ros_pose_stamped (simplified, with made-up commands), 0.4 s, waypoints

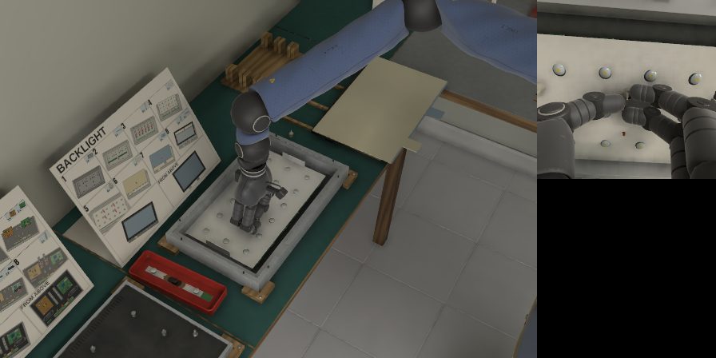R 824 -65 28, 0 0 -100, -1 100 0, 0, tips 0 -13 160, 15 13 163, -15 5 159. Base. Camera 235 790 1304, 37 -57 -74, -84 -54 0
pose: {position: {x: 0.8240, y: -0.0647, z: 0.0279}, orientation: {x: 0.005, y: -1.000, z: 0.002, w: 0.001}}
gripper: {position: 0.0000}
thumb: {thumb_x: 0.0000, thumb_y: -0.0134, thumb_z: 0.1596}
index: {index_x: 0.0152, index_y: 0.0130, index_z: 0.1625}
middle: {middle_x: -0.0152, middle_y: 0.0052, middle_z: 0.1587}
base: {forward: 0.0000, left: 0.0000, turn_left: 0.000}

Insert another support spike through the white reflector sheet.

pose: {position: {x: 0.8243, y: -0.0647, z: 0.0299}, orientation: {x: 0.007, y: -1.000, z: 0.002, w: -0.001}}
gripper: {position: 0.0026}
thumb: {thumb_x: 0.0000, thumb_y: -0.0154, thumb_z: 0.1597}
index: {index_x: 0.0152, index_y: 0.0145, index_z: 0.1626}
middle: {middle_x: -0.0152, middle_y: 0.0067, middle_z: 0.1592}
base: {forward: 0.0004, left: -0.0001, turn_left: 0.000}
